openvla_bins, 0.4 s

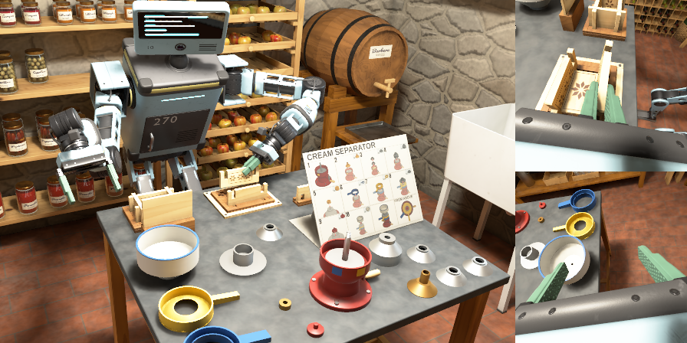R -417 54 1298, 44 87 -24, -79 24 -57, 110. L -47 -2 1803, -71 68 -19, -49 -28 82, 11. Base. Camera 892, 5 -90 -44

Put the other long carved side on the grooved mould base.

128 128 128 128 128 128 254 124 136 131 128 128 128 0 128 128 128
